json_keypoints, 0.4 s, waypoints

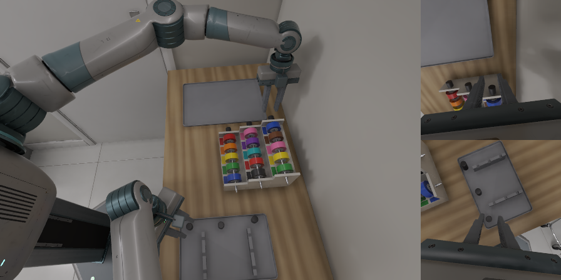R 471 59 899, 31 -5 -95, -36 -93 -6, 36. L 725 505 928, 3 -20 -98, 98 18 -1, 34. Base. Camera 575 7 1556, -8 47 -88, 99 11 -3
{"right": {"points": [434.0, 65.3, 1013.1, 480.8, 85.1, 900.8, 460.8, 32.8, 897.3]}, "left": {"points": [721.5, 529.2, 1045.5, 751.8, 509.9, 927.8, 698.4, 500.1, 928.2]}, "base": [0.0, 0.0, 0.000]}

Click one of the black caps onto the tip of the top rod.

{"right": {"points": [435.4, 78.7, 973.6, 484.1, 91.1, 861.0, 465.1, 38.3, 861.0]}, "left": {"points": [721.3, 529.0, 1045.6, 751.5, 509.8, 927.9, 698.2, 499.9, 928.3]}, "base": [0.1, -0.2, -0.001]}
